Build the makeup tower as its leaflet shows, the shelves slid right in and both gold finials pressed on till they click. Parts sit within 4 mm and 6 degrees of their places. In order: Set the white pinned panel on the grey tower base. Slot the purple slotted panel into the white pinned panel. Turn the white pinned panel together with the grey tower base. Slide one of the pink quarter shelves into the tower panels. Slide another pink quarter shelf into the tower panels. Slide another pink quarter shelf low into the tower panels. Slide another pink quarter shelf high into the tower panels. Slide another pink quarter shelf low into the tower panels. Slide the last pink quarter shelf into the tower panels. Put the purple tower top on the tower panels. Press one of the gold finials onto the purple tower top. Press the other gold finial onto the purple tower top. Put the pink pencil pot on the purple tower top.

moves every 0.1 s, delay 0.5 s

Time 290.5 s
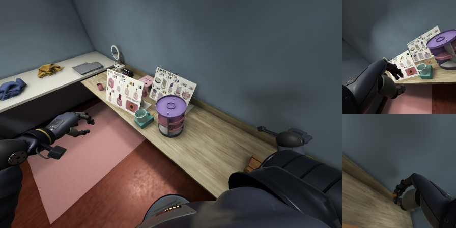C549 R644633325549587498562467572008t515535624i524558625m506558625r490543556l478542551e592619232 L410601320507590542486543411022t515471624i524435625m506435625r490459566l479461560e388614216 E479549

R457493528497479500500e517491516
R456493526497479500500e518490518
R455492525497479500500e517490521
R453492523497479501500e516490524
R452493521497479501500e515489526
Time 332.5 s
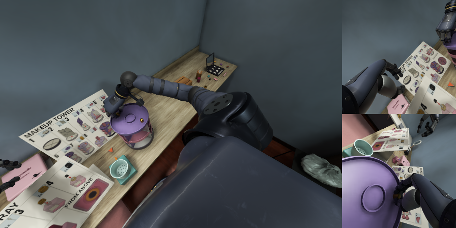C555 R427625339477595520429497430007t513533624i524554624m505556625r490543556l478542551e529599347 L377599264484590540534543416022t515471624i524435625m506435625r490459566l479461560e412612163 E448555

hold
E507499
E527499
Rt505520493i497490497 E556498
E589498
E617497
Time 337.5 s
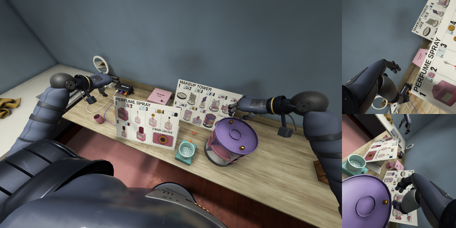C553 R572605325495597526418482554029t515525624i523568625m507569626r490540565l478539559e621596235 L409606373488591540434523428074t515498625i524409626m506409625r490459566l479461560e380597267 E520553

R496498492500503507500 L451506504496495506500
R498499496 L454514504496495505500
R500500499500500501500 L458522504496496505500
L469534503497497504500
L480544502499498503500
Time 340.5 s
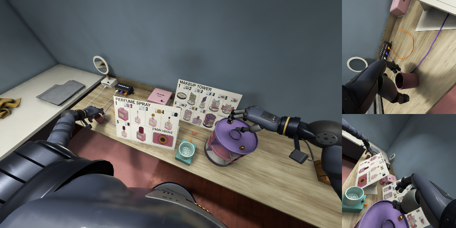C553 R564600313470591529436458564029t515525624i523568625m507569626r490540566l479539559e621599218 L361674373465591524444500417074t515498625i524409626m506409625r490459566l479461560e390609273 E520553

Lt500497500i500503500m500505500
Lm500505500
Lt500497500i500503500m500505500
Lt500497500i500503500m500505500
Li500503500m500505500
Lt500497500i500504500m500505500
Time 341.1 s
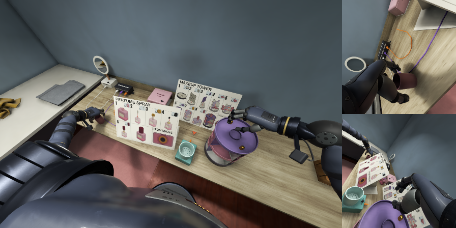C553 R564600313470591529436458564029t515525624i523568625m507569626r490540566l479539559e621599218 L361675373465591523444500417071t515497625i524410626m506411626r490459566l479461560e390609273 E520553

Lt500497500m500505500
Lt500497500i500504500m500505500
Lt500497500i500504500m500505500
Lt500496500i500504500m500506500
Li500505500m500506500
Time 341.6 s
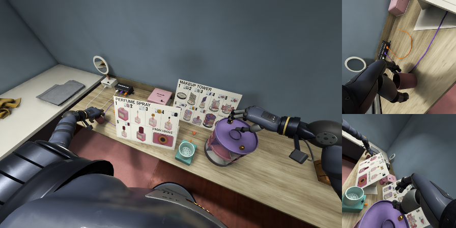C553 R564600313470591529436458564029t515525624i523568625m507569626r490540566l479539559e621599218 L361675373465591523444500417061t515493625i524415626m506419626r490459566l479461560e390609273 E520553

Lt500496500i500505500m500506500
Lt500501500i500506500m500500499
Li500506499
Li500506499
Li500506500
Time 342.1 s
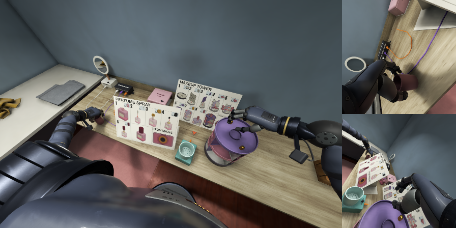C553 R564600313470591529436458564029t515525624i523568625m507569626r490540566l479539559e621599218 L361675373465591523444500417050t515489625i524421626m506426626r490459566l479461560e390609273 E520553

Lt500495499i500501500m500501500r500500499
Lt501489499i499502499m500504499r500500498l500499498
Lt501483498i499504498m500506498r500500497l501500497
R501499500500501500500 L500498500i499507499r500500497
R508497502500505500500 L500488500t501485498i499509498m500508498r500500497l501500497
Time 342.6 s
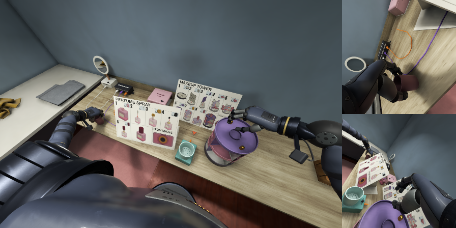C553 R564600313470591529436458564029t515525624i523568625m507569626r490540566l479539559e621599218 L361675373465591523444500417047t515490625i524429625m506427625r490459566l479461560e390609273 E520553

R516493504500510500500 L500477500r500500497
R523489506501515500500 L500470500i499509498r500500497l500500498
R529487507501518500500 L500466500r500500497l500500498
R532486508500520500500 L500459500
R534485507500521500500 L501453500500500500500i499508499r500499497l500499498
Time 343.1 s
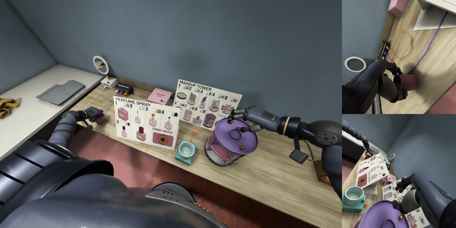C553 R564600313471591529437458565029t515525624i523568625m507569626r490540566l479539559e621598217 L361674373465591523444500417044t515487624i524428625m506428625r490459563l479461557e390608272 E520553

R535485505500521500500e503495494 L500449500
R535485503500521499500 L500447500
R535485502500521499500 L500447500r499499498l500499499
R536485501500521500500 L501447500
R537486499500521500500 L505448499500501500500
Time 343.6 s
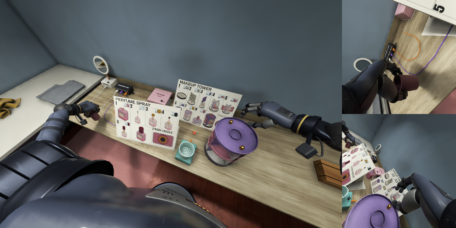C553 R579593317481591538460458582029t515525624i523568625m507569626r490540566l479539559e624593212 L361655373465591523444500417044t515488624i524429625m506429625r490460559l479461554e382601268 E520553

R537486497500521499500 L510450498500502500500r500499499l500499499
R534487496500519499500 L522457495499505500500
R529489497501516499500 L535466493499508500500
R521492498500511499500 L544480491500510500500
R513495498500507500500 L549491490500511500500e500500495
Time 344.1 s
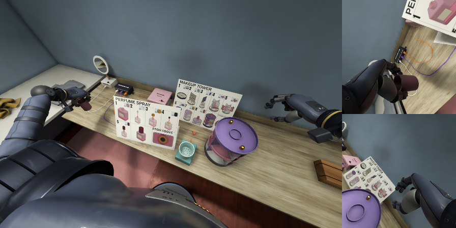C553 R600585319497591542495458591029t515525624i523568625m507569626r490540566l479539559e626590210 L362626373465591524444500417044t515487624i524429625m506429625r490458557l478459552e376592267 E520553

R506498499500504500500 L551497490499511499500e500500496
L552498489500511499500e500500499
L552498489500512500500
L551498489500512500500
L551497489500512499500
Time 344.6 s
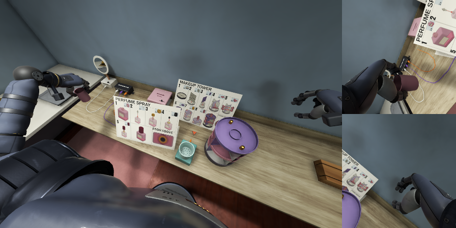C553 R615579317510591541521458588029t515525624i523568625m507569626r490540566l479539559e627588210 L379607370468590528434500425044t515487624i524429625m506429625r490457556l478458551e374589266 E520553

L551498489499512499500
L551498489499512499500
L551497489500512499500
L551497489500513500500
L551497488500513500500
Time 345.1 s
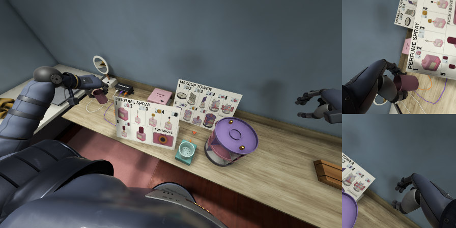C553 R616579317511591541523457588029t515525624i523568625m507569626r490540566l479539559e627588210 L408606364474590534419499441044t515487624i524429626m506429625r490457556l478458551e374589267 E520553

L551497488500513499500
L550497488500513499500e496465527
L541497490500511499500
L531498492500508499500e502474521
L527498494500507499500e509505518
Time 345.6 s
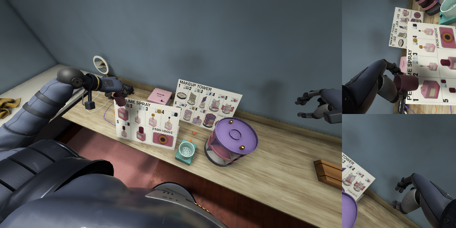C553 R616579317511591541523457588029t515525624i523568625m507569626r490540566l479539559e627588210 L436605358483591538408499462044t515487624i524429626m506429625r490457556l478458551e373581276 E520553

L532498493500508499500e518535520
L542498490500511499500e529546527
L549497487500514499500e538542532
R501500500 L551496486500514500500
L551497485500514500500
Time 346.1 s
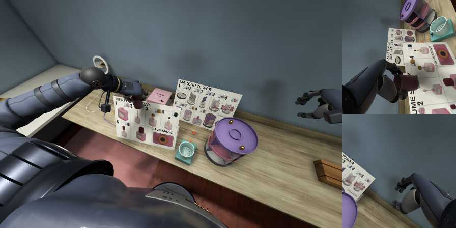C553 R616579317511591541523457588029t515525624i523568625m507569626r490540566l479539559e627588210 L459604352491591541402499481044t515487624i524429626m506429625r490457556l478458551e374569289 E520553

L550497484500514499500
L549497484500514499500
L548497483500514500500
L548497483500514500500
L549497483500514499500
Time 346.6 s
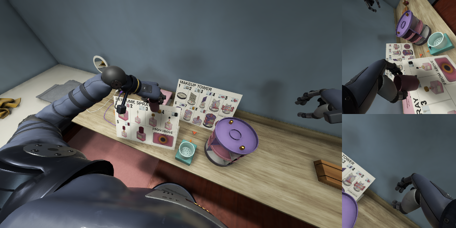C553 R616579317511591541523458588029t515525624i523568625m507569626r490540566l479539559e627588210 L484603346501591542400499503044t515487624i524429626m506429625r490457556l478458551e394590306 E520553

L550497483500515499500
L549496483500515500500
L549496484500514500500
L549497484500514499500
L549497484500515499500
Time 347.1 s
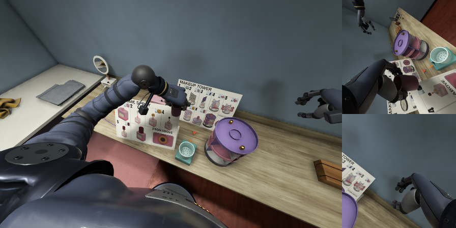C553 R616579317511591541523458588029t515525624i523568625m507569626r490540566l479539559e627588210 L511601337512591540405499530044t515487624i524429626m506429625r490457556l478458551e419596319 E520553

L549496484500515499500t500485498e549496503
L549496484500515499500e547490503
L549497485500515499500e544484503
L548498485500515500500e545485499
L546501486500514500500
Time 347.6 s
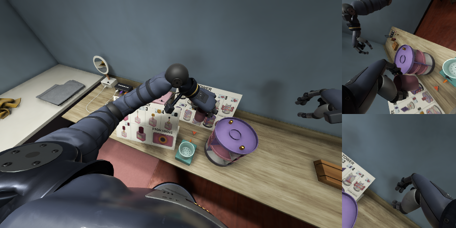C553 R616579317511591541523458588029t515525624i523568625m507569626r490540566l479539559e627588210 L539600328522591535417499555044t515487624i524429626m506429625r490457556l478458551e446595326 E520553

L540508488500512499500
L528518492500508499500
L515524495500505499500
L506523498
L501517499
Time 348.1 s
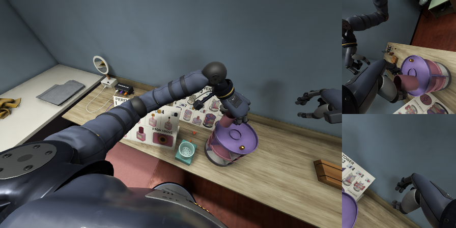C553 R616579317511591541523457588029t515525624i523568625m507569626r490540566l479539559e627588210 L569599318532591526438499578044t515487624i524429625m506429625r490457556l478458551e471588326 E520553

L499508500
hold
L500499500
hold
hold
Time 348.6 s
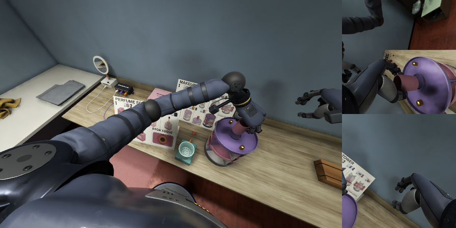C553 R616579317511591541523457588029t515525624i523568625m507569626r490540566l479539559e627588210 L578609316535591523445500583044t515488624i524429625m506429625r490457556l478458551e477591322 E520553

hold
hold
hold
hold
R499500500
hold
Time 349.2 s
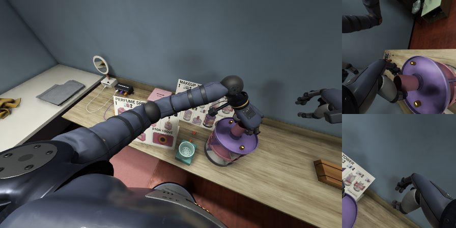C553 R616579317511591541523457588029t515525624i523568625m507569626r490540566l479539559e627588210 L578610316535591523445500583044t515488624i524429625m506429625r490457556l478458551e477592321 E520553

hold
Lt502485499
L500501500
L500503499499500501500
L500505498
L500505498499500500500
L501505499499500500500
L500505499
L500505499
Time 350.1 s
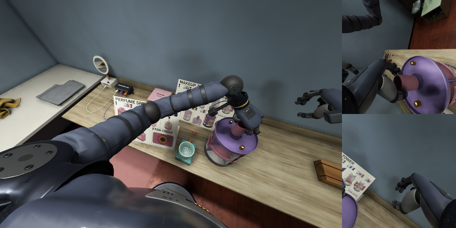C553 R616579317511591541523457588029t515525624i523568625m507569626r490540566l479539559e627588210 L578610316535591523445500583044t515488624i524429625m506429625r490457556l478458551e477592321 E520553

L500506500
L500506501
L499505501499500500500
L499504501
hold
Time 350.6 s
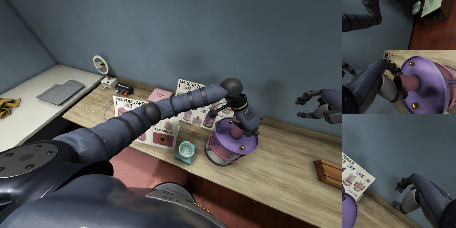C553 R616579317511591541523457588029t515525624i523568625m507569626r490540566l479539559e627588210 L578613315534592521445501583044t516488625i524429625m506429625r490457556l478458551e477593320 E520553

L500502500
R500500501
hold
Lt501490499i500505499m500504499
L500501500t500498500i500501500m500501500
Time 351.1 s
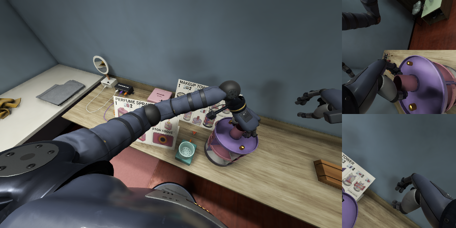C553 R616579317511590541523457588029t515525624i523568625m507569626r490540566l479539559e627588210 L578615315534592521445502583044t515488625i524429625m506429625r490457556l478458551e477594320 E520553

L499500500t500501500i500499500m500499500
Lt500502500i500497500m500497500
Lt500503500i500496500m500496500
L500500500t500506500i500491500m500491500r500501501l500501501
Lt500510500i500484500m500485500r500503503l500500503
Lt500506500r500502506l501502505
L500496500t500501500l500501503
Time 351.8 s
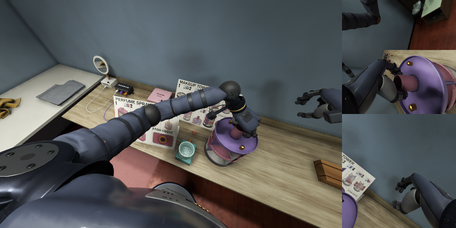C553 R616579317511591541523457588029t515525624i523568625m507569626r490540566l479539559e627588211 L578615315534592521445502583047t515490624i524427626m506427625r490457556l478458551e477594320 E520553

L500486500r500500503l501502505
L500477500r500500502e501481511
L500473500r500500502l501501503e501476513
L495471501499499500500r500500502l500500502e498482510
L486470503497495499500r500500502
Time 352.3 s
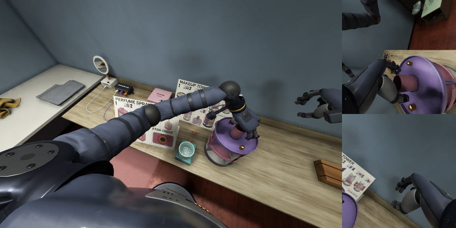C553 R616579317511590541523457588029t515525624i523568625m507569626r490540566l479539559e627588211 L578615315534592521445502583072t515498625i524411626m507411625r490460561l478460555e477594320 E520553

L474474506495491497500r500500502
L460487509493487495500
L452498511492484494500
L449502512491482493500e444530493
L450502512491482493500e445528488
